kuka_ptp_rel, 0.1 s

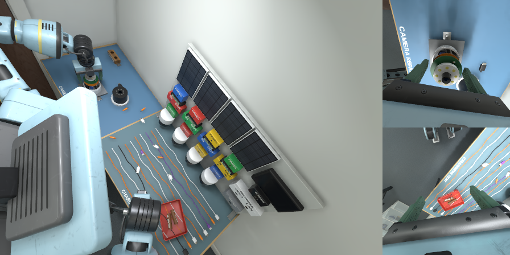R joints 148 21 -86 101 -63 97 -97, 430 -46 249, 0 0 -100, 0 100 0, 110. L joints 97 141 -78 126 -77 75 101, 143 592 91, 0 1 -100, 90 45 1, 84. Torso joints 329. Base. Camera 385 -59 940, 29 45 -84, 95 -2 32

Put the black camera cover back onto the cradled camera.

L: PTP_REL {A1 -0.40, A2 0.56, A3 2.78, A4 -0.56, A5 1.95, A6 2.02, A7 -0.52}
